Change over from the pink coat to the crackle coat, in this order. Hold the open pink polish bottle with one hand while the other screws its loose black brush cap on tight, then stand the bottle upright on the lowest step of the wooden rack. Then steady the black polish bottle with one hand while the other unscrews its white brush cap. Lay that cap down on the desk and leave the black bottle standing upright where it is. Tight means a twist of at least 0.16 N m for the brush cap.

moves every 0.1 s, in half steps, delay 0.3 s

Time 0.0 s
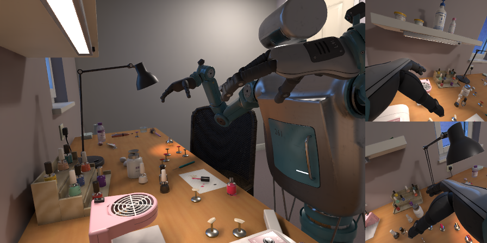C509 R491511485478555420405505529096t515488623i521606624m504606625e555543546 L531504348460558571591519537096t515512623i521394624m504394625e583553312

hold
Lm500502500
Li498500500m500519499
Li496500500m500544485
Li495500500m501555462
Lm502540457
Li498500500m502517469
Lm501504487
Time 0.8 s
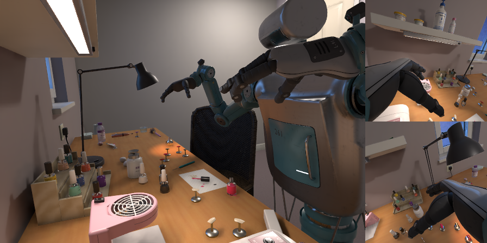C509 R491511485478555420405505529096t515488623i521606624m504606625e555543546 L531504348460558571591519536086t515512623i518395624m504428617e583553312

Lm500501493
hold
Rm500498500 Lm500500497
Ri498500500m500481499
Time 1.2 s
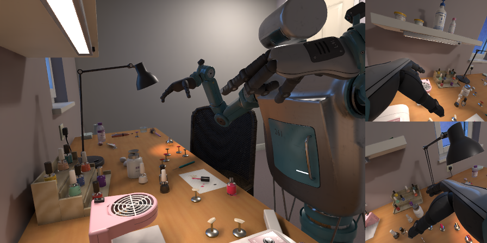C509 R491511485478555420405505529096t515488623i521606624m504606625e555543546 L531504348460558571591519536072t515512623i516395624m506456578e583553312

Ri496500500m500456485
Ri495500500m501445462
Rm502460457
Ri498500500m502483469
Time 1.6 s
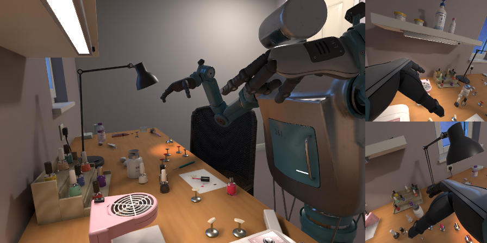C509 R491511485478555420405505529096t515488623i520606624m504593625e555543546 L531504348460558571591519536072t515512623i516395624m506456575e583553312

Rm501496487
Rm500499493
hold
Rm500500497 L494502502t500495501i500504501
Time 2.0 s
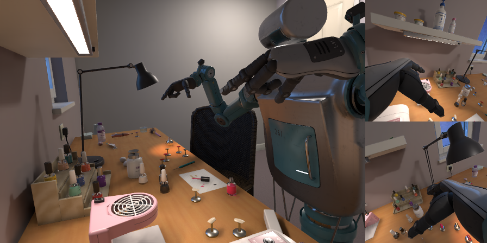C509 R491511485478555420405505529071t515488623i516605624m506544580e555543546 L531504348460558571591519536072t515512623i516395624m506456575e583553312

L487504509502502499500e505498496
L472508519505504496500t500496501i500505501e511496491
L457512529507504496500t500498501e500498500
L448518544510504494500e479506515
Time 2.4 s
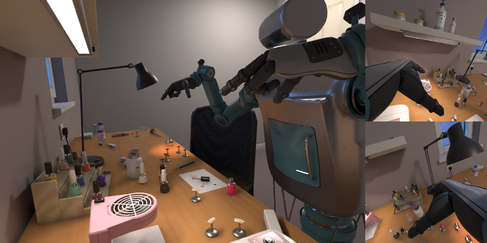C509 R491511485478555420405505529072t515488623i516605624m506544575e555543546 L531504349460557571591519536068t515509624i516397625m506456575e583553312

L443524560512506492500e465512530
L449526570513508491500t500499500e462516538
L462528578513508491500
L474528577513508491500
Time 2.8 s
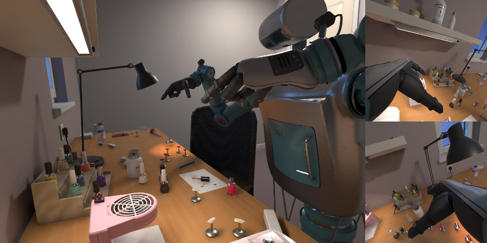C509 R491511485478555420405505529072t515488623i516605624m506544575e555543547 L521507357465555576593512534063t515507625i516401625m506456575e582553312

L485526571512508492500
L494520555508506493500
L499512535505502496500
L500506518
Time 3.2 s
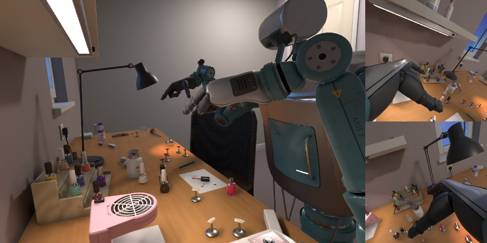C509 R491511485478555420405505529072t515488623i516605624m506544575e555543546 L514513373474549583596503529062t515506625i516401625m506456575e575557320

L501502507
hold
hold
hold
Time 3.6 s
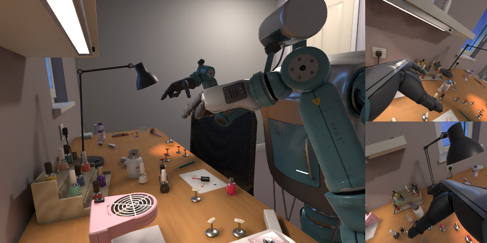C509 R491511485478555420405505529072t515488623i516605624m506544575e555543546 L513515380476547585596500527063t515506625i516401625m506456575e573559325

R501494502 L500494500
R503482500e504482502 L503482500e511478491
R503468500e511466504 L503468500501502502500e523458483
R504454502500500503500e512450505 L506454500e524444482
R503446500e509442511 L503448500500500500500e514436483
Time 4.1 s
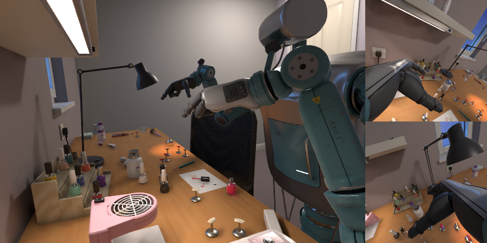C509 R491510485478555419405505529072t515488623i516605624m506544575e555543547 L514514380476547585596500527063t515506625i516401625m506456575e573559325

R500452500e508442509 L497450500e514440488
R500454500e509446508 L500454500e516446494
R500458500e510450505 L500458500e519450497
R500458500e510448505 L500460500e517450496
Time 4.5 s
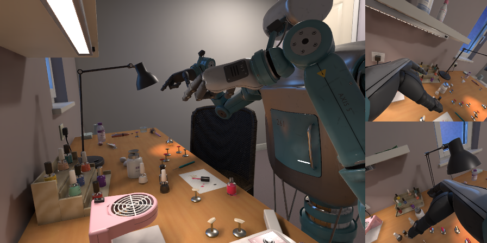C509 R492499485478555419404504529072t515488623i516605624m506544575e556533548 L514504380476547585596500526063t515506625i516401625m506456575e576547321

R500460500e510450505 L500462500e517452496
R500462500e510452505 L499462498e517454498
R497462500e510452505 L499462498e517452498
R497462500e511448506 L499460498e516450497
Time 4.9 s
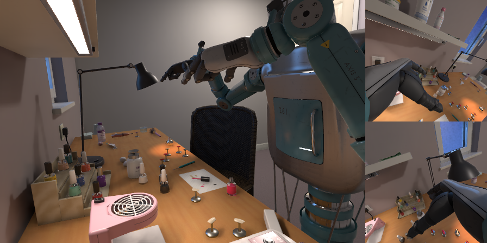C509 R492490485478555419404504529072t515488623i516605624m506544575e558522550 L514495380476547585596501526063t515506625i516401625m506456575e580536320

R497466500e511450506 L497466500e517452496
R497478500500500497500e513462502 L497478500e523460496
Re508480501 Le517478496
R499500498 L499500498
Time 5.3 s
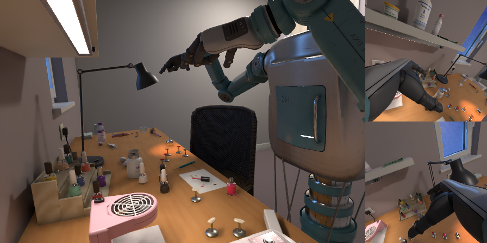C509 R491482485478555419404504529072t515488623i516605624m506544575e561511551 L514486380476547585596501526063t515506625i516401625m506456575e583525319

hold
hold
L501496502500500500500
R500498500t500503501i500498501 Lt500498500i500504500
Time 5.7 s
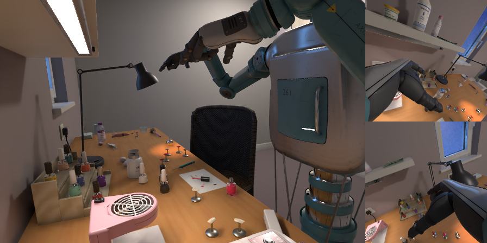C509 R491481485479555419404506529072t515488623i516605624m506544575e562506551 L514485380477547585596500526063t515506625i516401625m506456575e587520319

R489502494494502502500t500508501i500492501 L501502502t500492500i500509500
R475506487487504503500t500511501i500489501 L501506502t500489500i500512500
R455514473475504505500t500512500i500488500 L504512502t500490500i500512500
R438522461464504507500t500512500i500487500 L505518503t500490500i500512500
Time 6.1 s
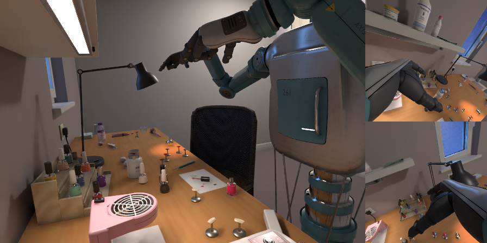C509 R491480485478555419405505529069t515489623i516604624m506544575e562506551 L513485380476547585596500527060t515505625i516404625m506456575e586520319

R434532448451502508500t500512500i500487500e484574448 L507524505t500490500i500506500
R442540436444500506500t500514500i500486500e487596427 L509532508t500491500i500505500
R466544429439494500500t500513500i500487500 L511538509t500499500i500504500
R488546428435486495500t500511500i500489500 L512544511t501486498i501519497m500500498
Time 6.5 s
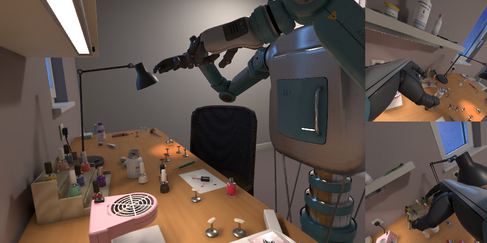C509 R480483478475536410405508530045t515505624i516587625m506544575e561511548 L514488380476547585596500527039t515491625i516419625m506456575e588522319

R506544434434482488500t500509500i500496500 L515548511t500499500i500502500m500500499
R519538442436482484500t500501500i500497500 L515548511t500496499i500501500
R528530452436480481500t500502500i499498500 L515548511t499503500i499492501m500500501
R530526461438480477500t500502499i500496499 L515550511
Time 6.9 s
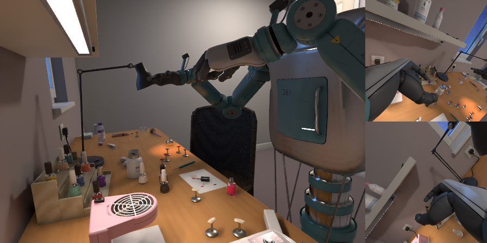C509 R475491462482494402404522517023t515520624i516572625m506544574e561530532 L517496383476547585596500527022t516481624i516431624m506456573e594527320

R531520471440482473500t501513497i501487497m500500497 L515550511
R530516477441482471500t500502500i500499500m500500499e545540432 L515550511
R527514482440484470500t501508499i501493499m500500499e545536430 L515550511
R522516489441486469500t499495502i499507502m500500502 L513550512
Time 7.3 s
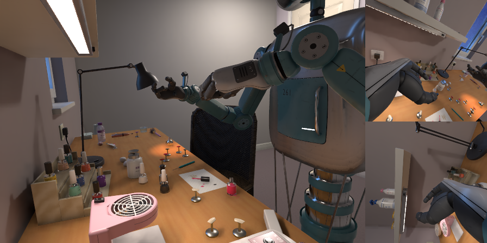C509 R481496453490452413408539489017t515523624i516568625m506544574e569543519 L520507385476547585596500527027t515482624i515424625m506456574e602532322

R516516494442486466500e543518458 L513550512
R510516499443488465500t499495501i499506501e537510476 L515550511
R507518502445490463500e538506480 L515550511
R507522502445492460500e541506470 L515550511
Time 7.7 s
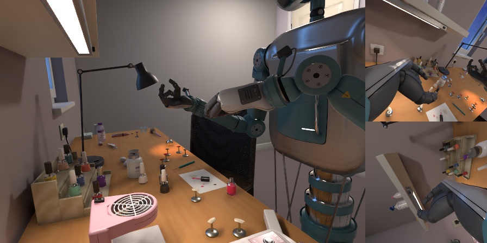C509 R486498451483422440422548460012t516527624i516566625m506544574e579550505 L523518388477547585596500526028t515483624i515424625m506456574e611537325

R504528502445494458500e542506466 L515550511
R501534502445496458500e539506469 L513550512
R498540501448496458500e534502478 L513550512
R497544503448496455500e529500491 L515550511
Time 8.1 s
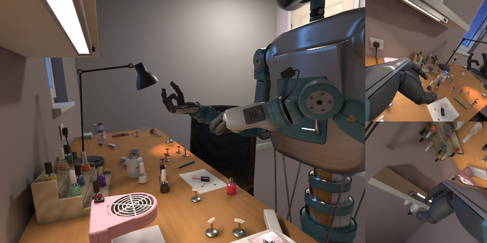C509 R487502453461412473439546435017t515524625i515570625m506544574e587552500 L526529390477547585596500526028t515483624i515424625m506456574e620540328

R500548500450498454500 L515550511
R503552495453500451500 L515550511
R508560488454500450500 L515550511
R514566483456500448500 L513550512
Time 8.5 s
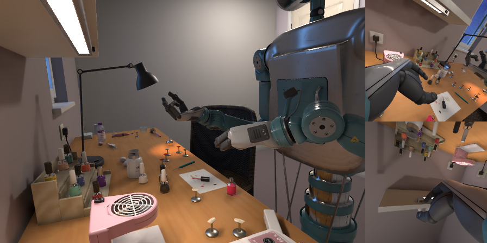C509 R485511454434425504455535418017t515524625i515570625m506544574e595552495 L529539392476547585596500526028t515483624i515424625m506456574e627542331

R519570479457500444500 L513550510
R522572476460500445500 L515550511
R526572472462500443500e496498514 L513550512
R536568469465500443500e492498515 L512548511
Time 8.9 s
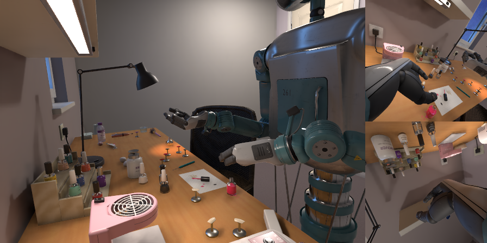C509 R487526452412460524466520408017t515524625i515570625m506544574e598552498 L532550395476547585596500526028t515483624i515424625m506456574e633543334

R548564464470500444500e495498510 L509544508
R560560459475500443500e494498505 L511544506
R569558454476498441500e494500500 L510540505
R569558454476498441500e490502501 L507536505
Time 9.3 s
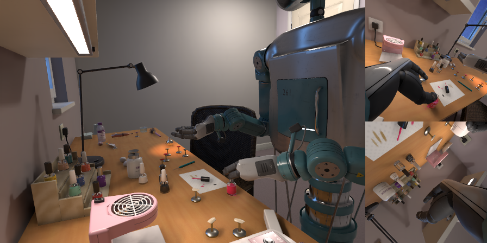C509 R494542446405507529471508405017t515524625i515570625m506544574e598551502 L535560397476547585596500527028t515483624i515424625m506456574e637543336

R564560458477498446500e495502494 L503528503
R557558462480498452500e493502498 L501522502
R543556471486498465500e488500508 L501516502
R525548483492498478500e491498511 L500512500
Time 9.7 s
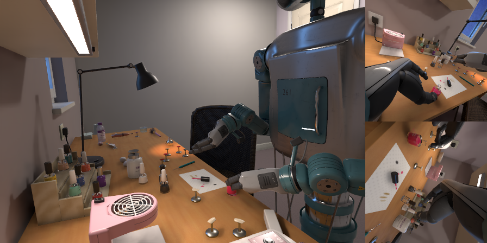C509 R509557437417550523475503403017t515524625i515570625m506544574e597551502 L536569398476547585596500527028t515483624i515424625m506456574e638542336

R512536492495500488500 L500508500
R503522497 L500504500
R500510500
R498504501 L500502500
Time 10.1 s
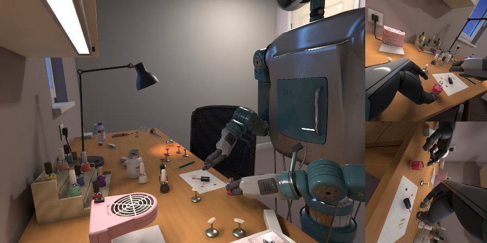C509 R517569431430570517476500403017t515524625i515570625m506544574e595551503 L536572399476547585596500527028t515483624i515424625m506456574e638543336

hold
hold
hold
R500506500t500503500i500498500 L498504507t500498500i500502500
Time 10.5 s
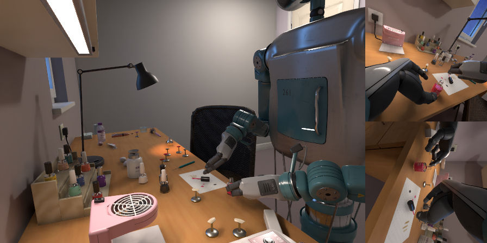C509 R518571431431570517476500403017t515524625i515570625m506544574e596551503 L536572399476547585596500527028t515483624i515424625m506456574e637543336

R500516500t500507499i500494499m500500498 L493508514t501490499i501509499m500500498
R498524501t500503500i500498500m500500499 L490514522t500497500i500502500m500500501
R497528500t500499500m500500501 L489516528t501490499i501509499m500500499
R500528500i500502500m500500501 L491514529t499503501i499497501m500500501
R500524500 L492512525
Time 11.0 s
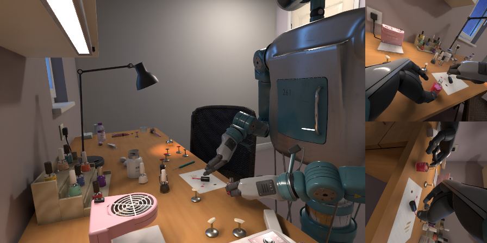C509 R517573431431570517476500403011t515528624i515566625m506544573e596551503 L536574401476547585596500527020t516478624i516429625m506456573e637543337

R500516500 L496510517
R500512500 L496508511t500503500i500498500
hold
hold
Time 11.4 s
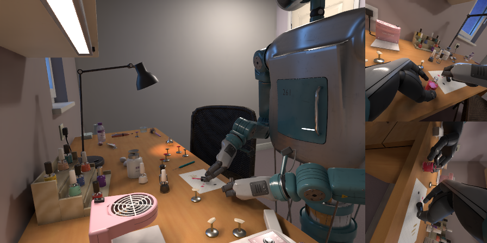C509 R517578431431570517476500403014t515526624i516568625m506544574e597551504 L534577406477547585596500526022t515478625i515427626m506456574e635546343

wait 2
Rt500505500i499497500 Lt500494500i500506500
hold
Rt500505500i500497500 Lt500494500i500506500
Rt500504500i500496500 Lt500495500i500506500
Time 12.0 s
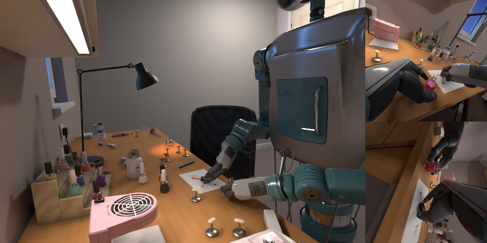C509 R517579431431570517476500403014t515526624i516568625m506544574e598551504 L533577407476547585596500527024t515480625i515426626m506456574e634547344

Rt500504500i500496500 Lt500496500i500506500
Rt500504500i500496500 Lt500499499i500503499
Rt500504500i500496500 Lt500494498i500506498m500500499
Rt500503499i500498499 L500502500t501489497i501511497m500500497
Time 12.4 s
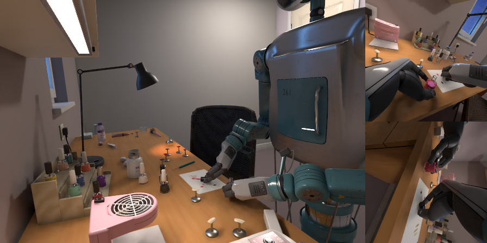C509 R517579431431570517476500403006t515532624i515564625m506543574e598551504 L533577407476547585596500527014t515474625i515433626m506456574e634547344

Rt501506498i501494498m500500498 Lt501486496i502513496
Rt501509497i501491497m500500497 Lt501487497m500500497
Rm500500497 Lt501486497m500500497
Rt501509497i502491497m500500497 Lm500500497
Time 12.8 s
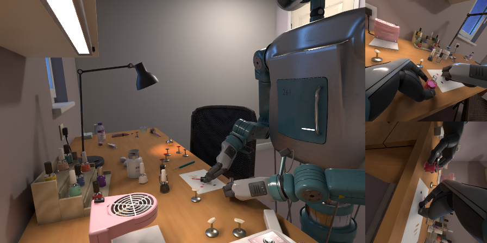C509 R517579431431570517476500403004t515534625i515562625m506544574e598551504 L533577407476547585596500527013t515473624i515435625m506456572e634547344

Rm500500497 Lt501487497m500500497
Rt501510497m500500497
Ri501491497m500500497 Lm500500497
R500496500i501490497m500500497
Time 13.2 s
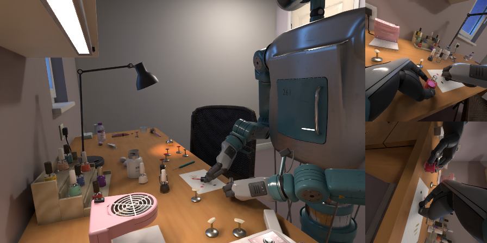C509 R517579431431570517476500403002t515535624i516561625m506544570e598551504 L533577407476547585596500527012t515472624i516435625m506456569e634547344

R500490500m500500497 Lm500500497
R500476500500498497500t501511497m500500497
R502462496498498491500m500500497
R502454490496500480500i501489497m500501498 Lm500499498
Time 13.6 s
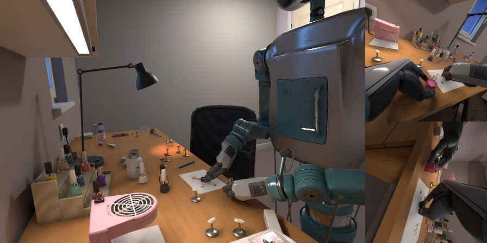C509 R517579431431570517476500403002t515535624i516561625m507544567e598551504 L533577407476547585596500527012t515472624i516435625m506456565e634547344

R506452482494500468500
R509454477490498458500t501511496i502488496m500501499e432506464 L500500500
R512456474488496449500t502512496e409500470
R511460472487498445500e397492475
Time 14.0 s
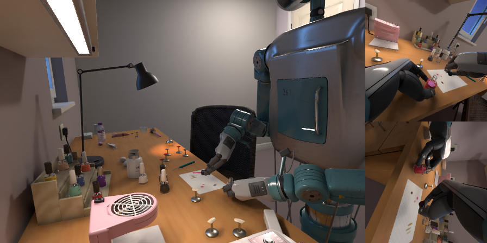C509 R518571430439577515477501403002t515535624i515561625m507545563e593551502 L533577407476547585596500527012t515472624i516435625m506456563e634547344

R509466474489498444500e398484480
R509470474489498444500e408478485
R509472474489498444500e417474487
R511474472489496444500e430474489
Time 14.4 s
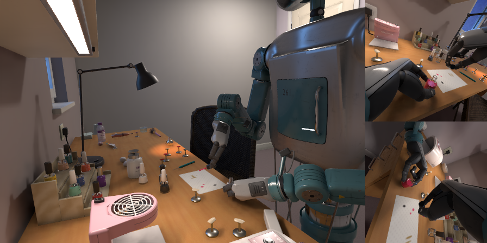C509 R522563424470595508479501402003t516535624i516561625m507545563e576551496 L533577407476547585596500527012t515472624i516435625m506455562e634547344

R511476472489496444500e446478483
R511480472487498445500e454478487
R511482472487498445500e458478494
R511486472487498445500e467482492
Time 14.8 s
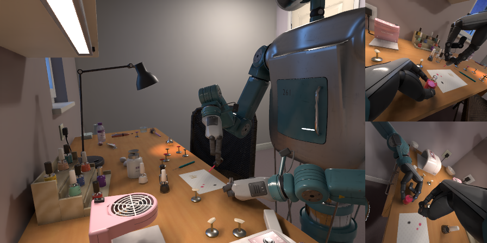C509 R526557418511599500482502402003t516535624i516561625m507545563e558546492 L533577407476547585596500527012t515472624i516435625m506455562e634547344

R511492472487498445500e474484488
R510498475488498452500e482490489
R507504481491498462500e489494491
R505508488495500475500e492496497
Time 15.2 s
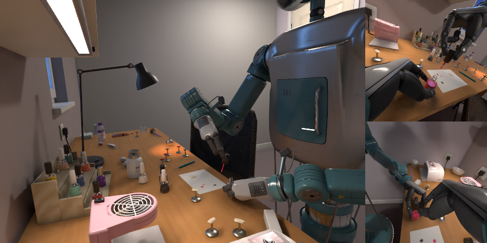C509 R529553412549587493484501401003t516535624i516561625m507545563e549542490 L533577407476547585596500527012t515472624i516435625m506455562e634547344

R502506493497500487500e494494505
R502506499
hold
hold
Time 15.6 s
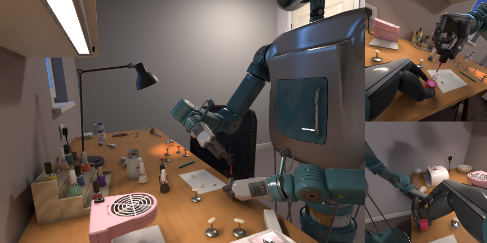C509 R532553408569572490485500401003t516535624i516561625m507545563e546540488 L533577407476547585596500527012t515472624i516435625m506455562e634547344

hold
R500502503
R498504504498500501500
R498508507
R498512507498500501500
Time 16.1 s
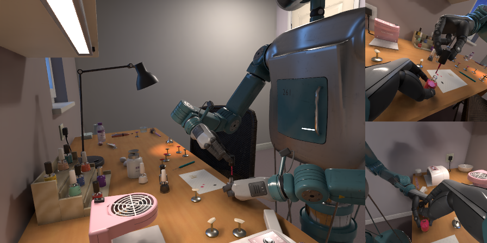C509 R532554408570571490485500401003t516535624i516561625m507545563e546540488 L533577407476547585596500527012t515472624i516435625m506455562e634547344

R497516505
R497518503
R500514500
R502510499
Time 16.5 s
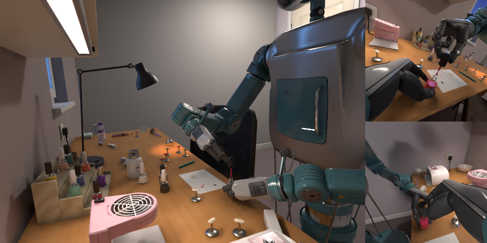C509 R531556410569571489485499401003t516535624i516561625m507545563e547540490 L533577407476547585596500527012t515472624i516435625m506455562e634547344

hold
R500502500
hold
hold
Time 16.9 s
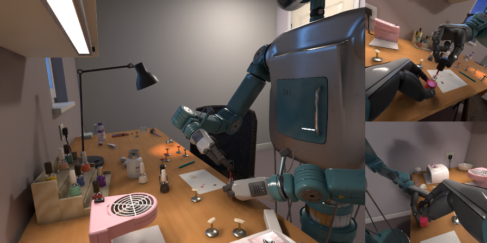C509 R531559410569571489485499401003t516535624i516561625m507545563e547540490 L533577407476547585596500527012t515472624i516435625m506455562e634547344

R501504502497500500500
R501510502
R500516500497500500500t500512496
R500520500
R500522500
R500520500
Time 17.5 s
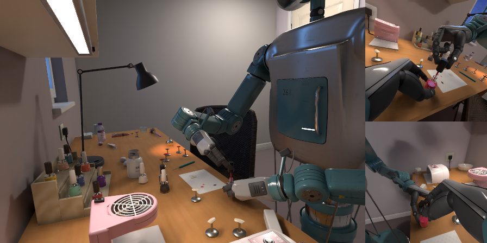C509 R531560410569571488485498401003t516535624i516561625m507545563e548541490 L533577407476547585596500527012t515472624i516435625m506455562e634547344

R500516500
R500514500
R500510500
R500508500
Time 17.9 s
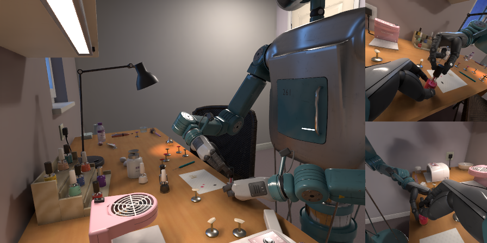C509 R531564410569571487485497401002t515535624i516561625m507545563e549542490 L533577407476547585596500527012t515472624i516435625m506455562e634547344

hold
hold
hold
Re483488520
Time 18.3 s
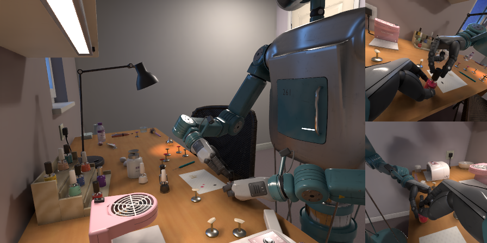C509 R531566410569571487485497401002t515535624i516561625m507545563e550542490 L533577407476547585596500527012t515472624i516435625m506455562e634547344

Re466474537
Re459466541
Re460464537
Re462462533
